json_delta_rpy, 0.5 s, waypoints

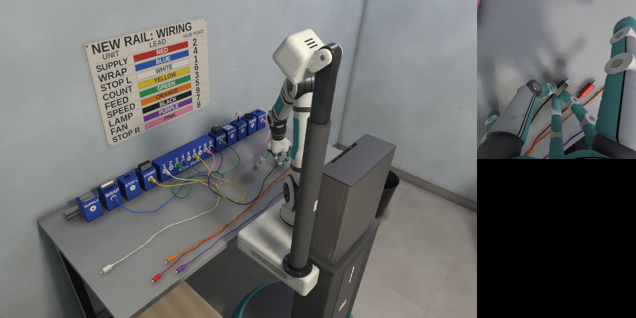R 378 -292 21, 0 -16 -99, -99 17 -2, 9, tips 0 -13 147, 110 -36 131, 7 10 147, -8 10 146, -110 -36 132. Base. Camera -408 812 969, 57 -60 -57, -72 -69 1

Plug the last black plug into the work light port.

{"arm": {"position": {"x": 0.0, "y": 0.5, "z": 34.0}, "rotation": {"roll": -0.1, "pitch": -0.1, "yaw": 0.0}, "grip": 0.00, "thumb": {"thumb_x": 0.0, "thumb_y": 6.8, "thumb_z": -3.9}, "index": {"index_x": -11.2, "index_y": 3.7, "index_z": 8.9}, "middle": {"middle_x": -3.8, "middle_y": -5.8, "middle_z": -3.8}, "ring": {"ring_x": 3.0, "ring_y": -3.4, "ring_z": -2.5}, "little": {"little_x": 11.1, "little_y": 3.7, "little_z": 8.8}}, "base": {"forward": 0.3, "left": -0.1, "turn_left": 0.0}}
